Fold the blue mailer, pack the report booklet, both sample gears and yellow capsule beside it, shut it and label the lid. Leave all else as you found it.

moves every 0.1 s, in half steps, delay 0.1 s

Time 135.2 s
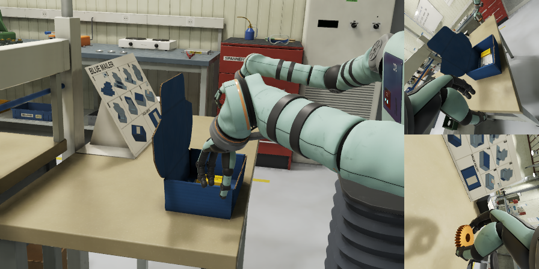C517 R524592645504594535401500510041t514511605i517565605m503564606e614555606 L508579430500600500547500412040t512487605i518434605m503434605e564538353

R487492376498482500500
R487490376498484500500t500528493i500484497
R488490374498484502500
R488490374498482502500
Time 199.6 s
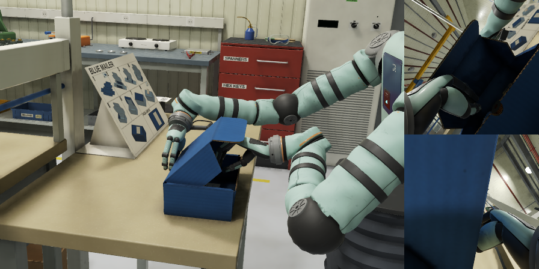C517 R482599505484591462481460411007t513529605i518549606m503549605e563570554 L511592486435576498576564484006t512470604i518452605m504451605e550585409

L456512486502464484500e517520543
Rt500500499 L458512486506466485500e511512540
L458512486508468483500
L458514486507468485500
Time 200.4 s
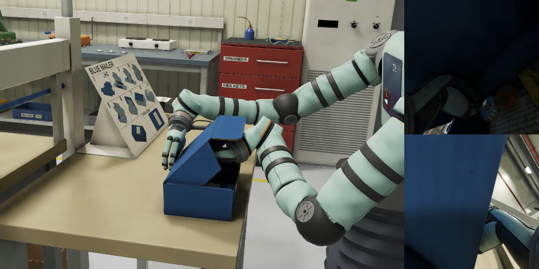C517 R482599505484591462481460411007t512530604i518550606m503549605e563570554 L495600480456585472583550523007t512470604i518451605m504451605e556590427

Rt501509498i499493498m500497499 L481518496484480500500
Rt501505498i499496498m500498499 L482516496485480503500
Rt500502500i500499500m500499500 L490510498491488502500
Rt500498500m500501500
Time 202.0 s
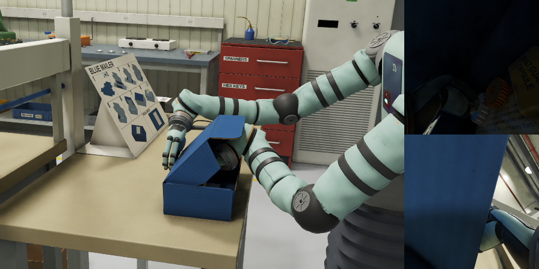C517 R482599505484591462481460411002t513532603i518547605m503548605e563570554 L493607481466588467585544529003t512467604i518451605m504451605e557589433

L506500501t502507502
Rt500499500i500501500m500501500 Lt501506502
hold
Rt500498501 L502496498
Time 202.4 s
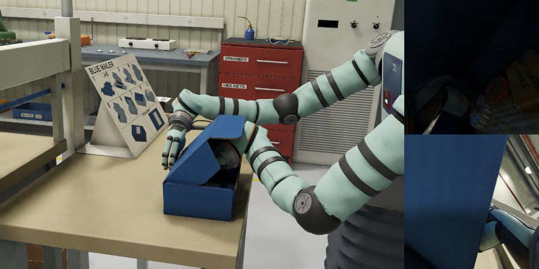C517 R482599505484591462481460411003t513532603i518547605m503548605e563570554 L494607481467589468586543529007t513471605i518451605m504451605e557589433

L502486498502500502500
Ri500501500 L502472498501502506500
L513462499504512509500t500498499
L525458498510522510500t499497499
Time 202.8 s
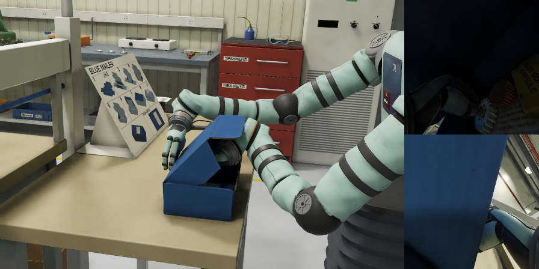C517 R482599505484591462481460411005t512531604i518548605m503549605e563570554 L495602481462588471585545527010t514474606i518451605m504451605e557590431

L539460501507532514500t499496499e487500440
L550464507502540519500
L557468513495544521500
L563472519493548523500
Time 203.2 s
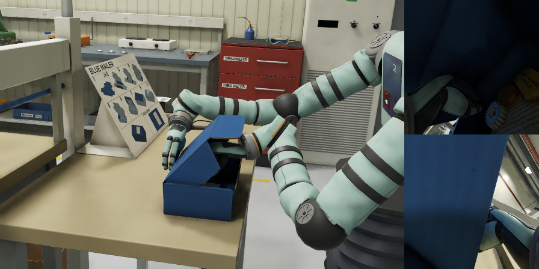C517 R482599505484591462481460411005t512531604i518548605m503549605e563570554 L504594484445582486583556503006t513470605i518451605m504451605e554589417

L569474522497552524500e465466439
L573476523503556521500t500503500i500497500m500498500e456454441
L572476527507560516500m500497500e451444446
L571476529508562510500e447432453
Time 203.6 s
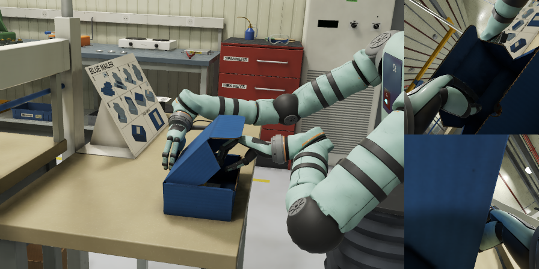C517 R482599505484591462481460411005t512531604i518548605m503549605e563570554 L519589490432572514566569471010t513472605i518450605m504450605e546580405

L569480532506564499500e445420461
L560486532502562492500e447416471
L536490521500540492500
hold
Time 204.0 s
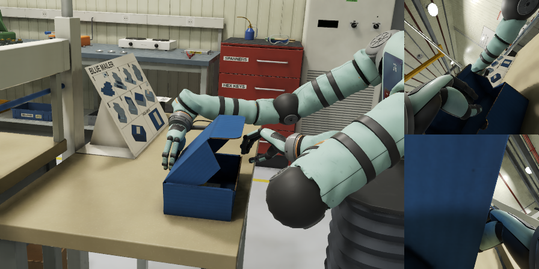C517 R482599505484591462481460411005t512531604i518548605m503549605e563570554 L531586496444572541552569449012t513473605i518448605m504448605e536566399

hold
L502498500
L504494501t500502500i500498500m500498500
L511478507499504496500t500508500i500492500m500493500
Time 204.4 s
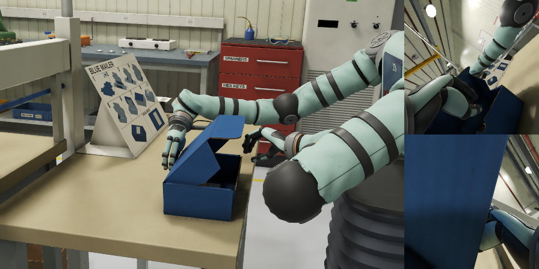C517 R482599505484591462481460411005t512531604i518548605m503549605e563570554 L532586497446573542552568448013t513473605i518448605m504448605e536565399

L520460513496508491500t500502500i500498500m500498500
L524452514494508488500t500506500i500494500m500494500e481480518
L524452514495508487500t500501500i500499500m500499500e481478522
L522454513495508487500t500507500i500493500m500493500
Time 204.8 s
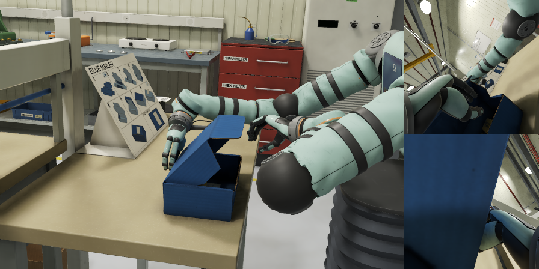C517 R482599505484591462481460411005t512531604i518548605m503549605e563570554 L536577499455579542554562443024t512479605i518442605m504442605e533562403

L518454512494506488500t500501500i500499500m500499500e494496519
L510458509494504490500t500506500i500494500m500494500e506516518
L499466506492502490500t500501500i500499500m500499500e501508515
Rt500499500i500501500m500501500 L485470503490500490500t500507500i500494500m500494500
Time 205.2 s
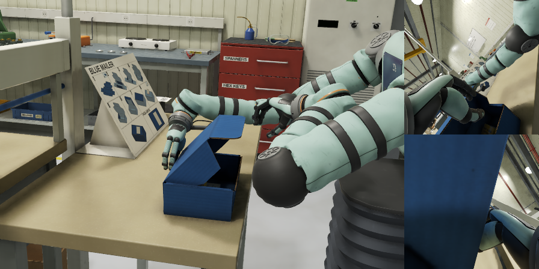C517 R482599505484591462481460411005t512531604i518548605m503549605e563570554 L538569502463585539558553438033t512483605i518438605m504438605e532563407

L502498500500500500500t500501500i500499500m500499500
L513510499t500506500i500494500m500494500
Lt500510500i500490500m500490500
Lt500516500i500485500m500485500
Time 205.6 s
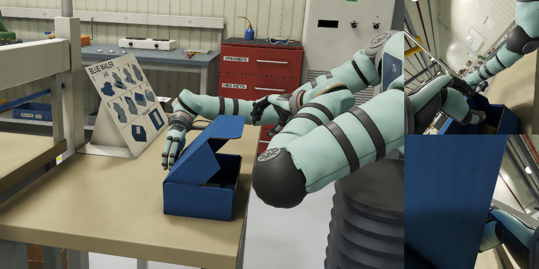C517 R482599505484591462481460411007t512530604i518549605m503549605e563570554 L538569501464585539558553438044t512488605i518432605m504432605e533563407

Lt500518500i500483500m500483500
Lt501519497i500483498m500482499
Lt501516495i500485496m500484497
Lm500489497
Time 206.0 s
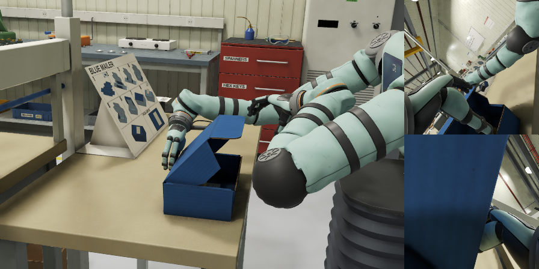C517 R482599505484591462481460411007t512530604i518549605m503549605e563570554 L538569502463585539558553438080t513510603i518411604m503411605e533563407

Lt500505498i500496498m500497499
L492492500497498497500t501497502i500503502m500503502
L475484502492496492500t500497502i500503502m500502501e483468504
L466480505488496489500t500494502i500505502m500502500
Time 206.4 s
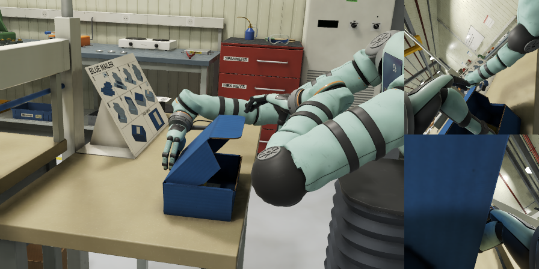C517 R482599505484591462481460411007t512530604i518549605m503549605e563570554 L535568502465587536560550437080t514512603i518409603m503409605e531560408

L464480504487496487500t499503498i500497498m500496498
L456492504485496484500
L447512506483496484500
L464532504488498489500
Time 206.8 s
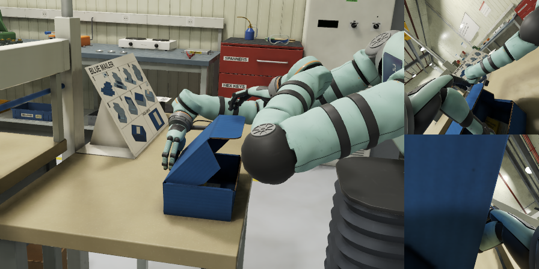C517 R482599505484591462481460411007t512530604i518549605m503549605e563570554 L525568503475594524567535434080t513514601i518407602m503405603e527553408

L498546500
L519554496502500502500
L523556497505500505500i500499500e522542486
L516556500505500505500t500503498i500497498m500498498e521536488
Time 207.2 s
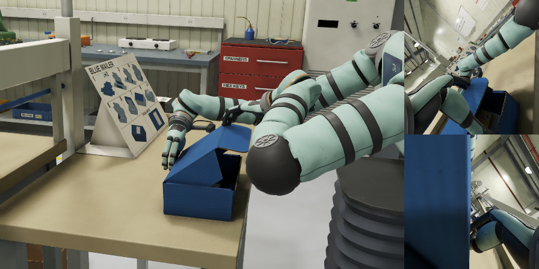C517 R482599505484591462481460411007t512530604i518549605m503549605e563570554 L527579502475594524567535434080t513515601i518406601m504404602e531560406

L510554502505500505500t500502499i500499499m500500499e521534490
L497534505506500508500t500505497i500494496m500495496
L480508506512500511500t499504497i500496497m500497498
L468492505519500517500t499505497i500493495m500494496
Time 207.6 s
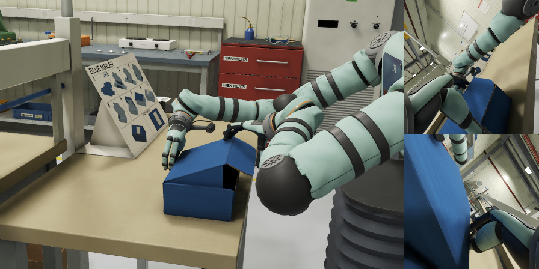C517 R482599505484591462481460411007t512530604i518549605m503549605e563570554 L525587503469590530565543437080t513520598i518401598m503401600e534566404

L468482505523500524500t498505497i500497498m500496498
L469480503525498526500t499506496i500495497m500494496
L469482501523500524500t500505495i500497497m500495496e511504480
L467484503520500521500t500505495m500496497e506498485
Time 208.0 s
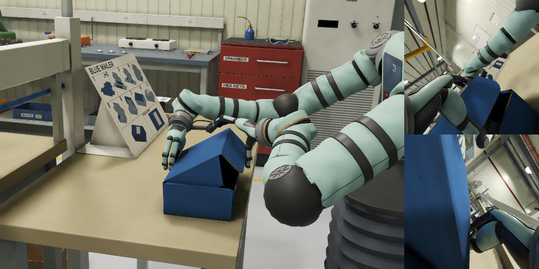C517 R482599505484591462481460411007t512530604i518549605m503549605e563570554 L517583505455577544555563446080t513527593i518395595m503395596e537567399

Rt501500500i500500501 L467488503516500518500i500499499e504500491
L477492503510500510500
L491494502505500505500t499499500
Lt499499501
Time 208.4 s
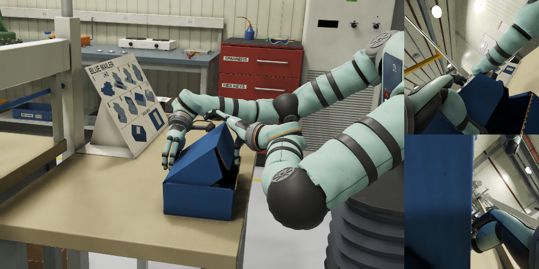C517 R482599505484591462481460411007t512530604i517550606m503549605e563570554 L512582505448569550550572452080t513530590i518394593m503393594e538568398

Lt499498501
Ri501499499 Lt499498501m500501500
Rt502500500 L502502502494500492500t499500500i500506505m500506505
L502508500482502481500i500512508m500512508
L502510498477502476500i500513508m500512508
